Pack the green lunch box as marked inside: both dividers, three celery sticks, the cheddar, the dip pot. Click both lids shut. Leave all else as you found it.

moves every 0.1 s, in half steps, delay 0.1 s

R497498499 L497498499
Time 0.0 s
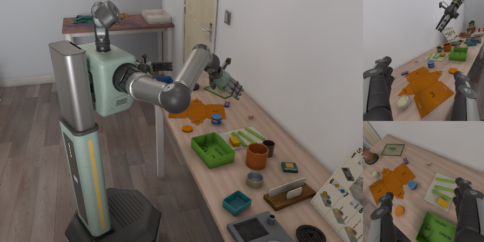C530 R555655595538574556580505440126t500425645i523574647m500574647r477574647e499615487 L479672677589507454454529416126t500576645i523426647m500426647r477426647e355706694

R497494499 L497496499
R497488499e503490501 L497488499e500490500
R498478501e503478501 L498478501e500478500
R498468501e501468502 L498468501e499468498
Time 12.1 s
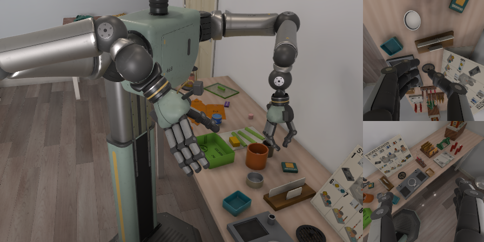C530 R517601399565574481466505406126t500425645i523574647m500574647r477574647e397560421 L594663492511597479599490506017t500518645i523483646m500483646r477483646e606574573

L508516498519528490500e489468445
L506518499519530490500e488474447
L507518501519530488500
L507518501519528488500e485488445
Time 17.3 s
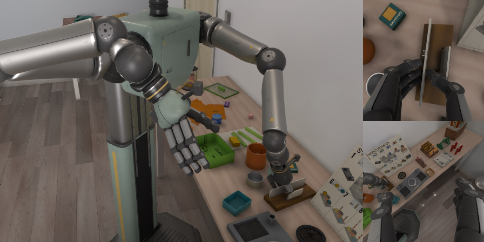C530 R517601399565574481466505406126t500425645i523574647m500574647r477574647e397561421 L604711490531590532548513414009t500514645i523488647m500488647r477488647e581595520

Lt500496500i500505500m500505500r500505500
Lt500496500i500505500m500505500r500505500
Lt500495498i500503499m500503499r500503499
Lt500485492i500507496m500507496r500507496
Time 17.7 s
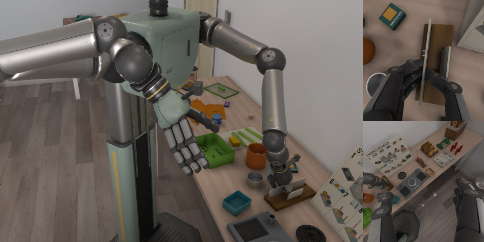C530 R516601399565574481466505406126t500425645i523574647m500574647r477574647e397561421 L604711491531590532549513414001t500512645i523493647m500493647r477493647e581595520

Lt500475485i500512493m500512493r500512493
Lt500474484i500513493m500513493r500513493
Li500514494m500514494r500513494
Lt500476486
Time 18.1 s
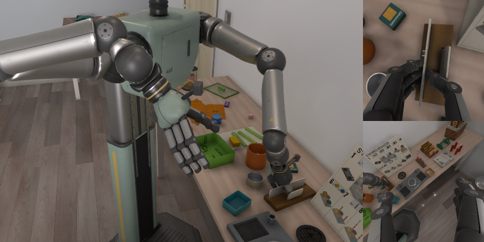C530 R517601399565574481466505406126t500425645i523574647m500574647r477574647e397561421 L604711490531590532548513414000t500509644i523494646m500494646r477494646e581595520

hold
hold
L499480503
L499458503
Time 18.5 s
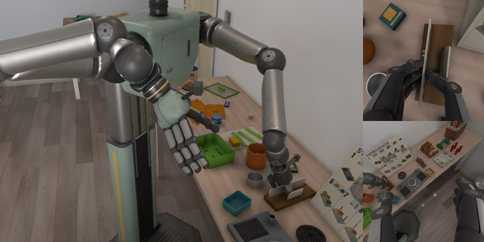C530 R516601399565574481466505406126t500425645i523574647m500574647r477574647e397561421 L604710491531590532549513414000t500509644i523494646m500494646r477494646e581593520

L499434503
L499416503
L497406506500498500500
L491406514500494500500e507426510
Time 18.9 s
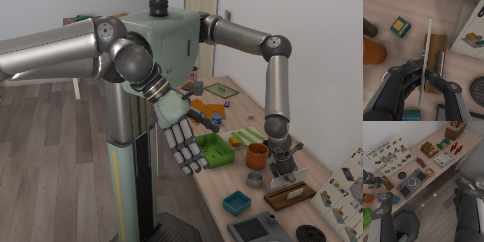C530 R516601399565574481466505406126t500425645i523574647m500574647r477574647e397561421 L604693491531590531549513414000t500509644i523494646m500494646r477494646e585580524

L478426527502482499500e502430508
L463452542502472499500e499446507
L457478552501466502500e507476512
L455492553501464502500e507482512
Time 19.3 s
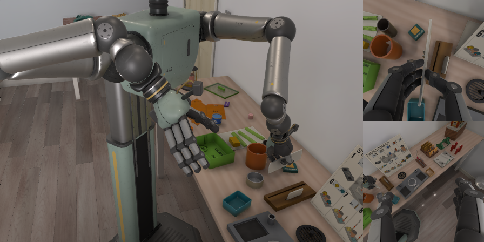C530 R516601399565574481466505406126t500425645i523574647m500574647r477574647e397560421 L598681497527589536561513422000t500509644i523494646m500494646r477494646e586570525

L455500553501464502500e505488509
L455498553500464500500e515498519
L455498553500464500500e520506526
L455500555501464502500e522508529
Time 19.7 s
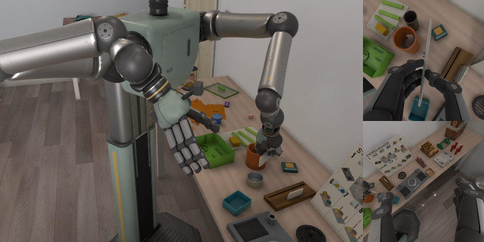C530 R516601399565574481466505406126t500425645i523574647m500574647r477574647e397560421 L586681510514590542582513445000t500509644i523494646m500494646r477494646e590567532

L457498552501464502500e515494524
L455498553500464500500e512488523
L455498553500464500500
L457498552500464500500
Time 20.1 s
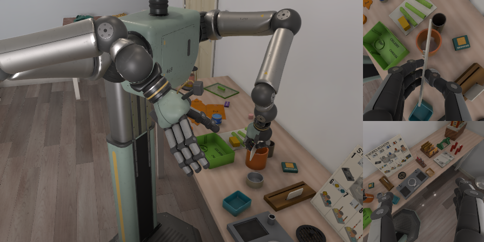C530 R517601399565574481466505406126t500425645i523574647m500574647r477574647e397560421 L578681519504590544593513465000t500509644i523494646m500494646r477494646e593565536

L455500553500464500500
L455500553501464502500
L455498553501464502500
L455498553500466500500
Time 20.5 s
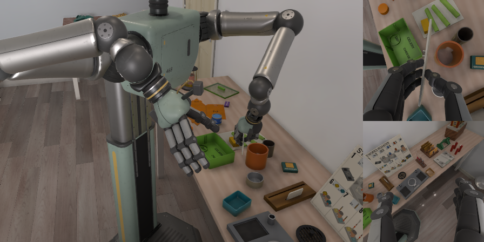C530 R517601399565574481466505406126t500425645i523574647m500574647r477574647e397560421 L568681530491590544599513492000t500509644i523494646m500494646r477494646e599568547

L454500554500464500500
L455500553500464500500
L455498553500464500500
L455500553501464502500
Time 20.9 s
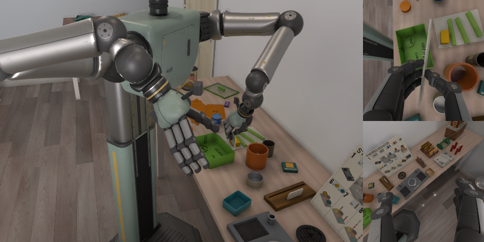C530 R516601399565574481466505406126t500425645i523574647m500574647r477574647e397560421 L557681541480590540597513519000t500509644i523494646m500494646r477494646e604572560

L456508555501466502500i500514493m500514493
L457518552500466500500
L469542539498474501500
L483562523498486501500e501562524
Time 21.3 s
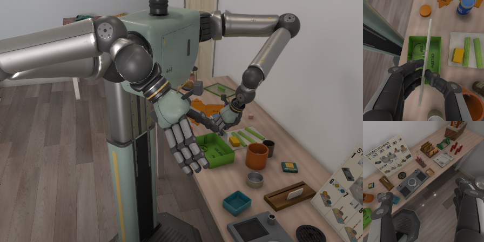C530 R516601399565574481466505406126t500425645i523574647m500574647r477574647e397560421 L548684552471590533589513544000t500509644i523494646m500494646r477494646e607577574

L492558511500494500500e498566513
L497540504e497546508
L498520501
hold
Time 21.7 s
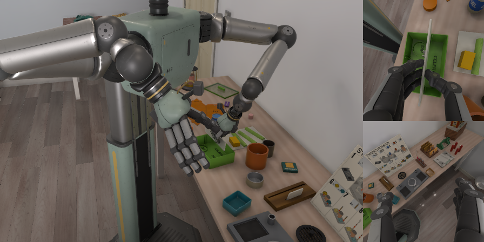C530 R517601399565574481466505406126t500425645i523574647m500574647r477574647e397560421 L546696554469589532587513548000t500509644i523494646m500494646r477494646e607589578

hold
hold
L503510501498500501500
L506520499
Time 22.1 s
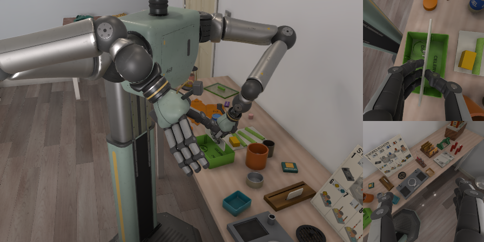C530 R516601399565574481466505406126t500425645i523574647m500574647r477574647e397560421 L546697554469590532587514547000t500509644i523494646m500494646r477494646e606591578

L504522500499498503500
L503520501
L501516502
L499512503e497516504
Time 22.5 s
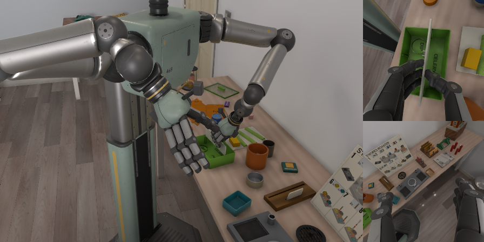C530 R517601399565574481466505406126t500425645i523574647m500574647r477574647e397560421 L547701553467589531586515548000t500509644i523494646m500494646r477494646e606593578

L499508503
hold
hold
hold
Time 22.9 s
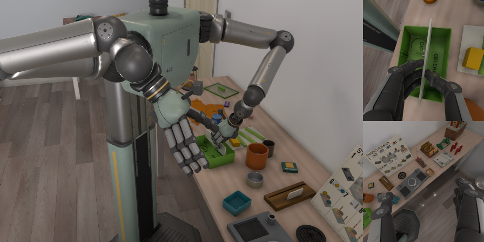C530 R516601399565574481466505406126t500425645i523574647m500574647r477574647e397560421 L547702553467589531586515548000t500509644i523494646m500494646r477494646e606595579

L500514500
L500528500
L499536503
L499538503e495530503
L499534503e493534508
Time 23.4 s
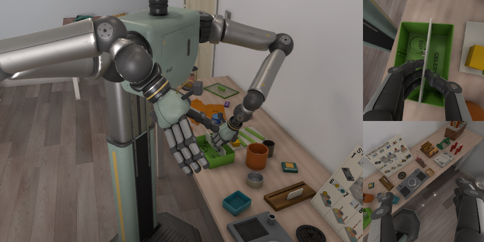C530 R516601399565574481466505406126t500425645i523574647m500574647r477574647e397560421 L547707553467589531587515548000t500509644i523494646m500494646r477494646e605598578

L499526503e494528510
L499520503e496518505
L499516503
L499514503
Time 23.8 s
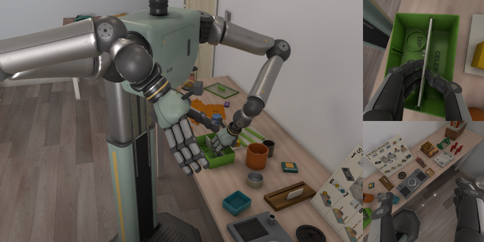C530 R516600399565574481466505406126t500425645i523574647m500574647r477574647e397560421 L547713553467589531586515548000t500509643i523494646m500494646r477494646e604604579

L499512503
L500506504
L500500504
L499500503
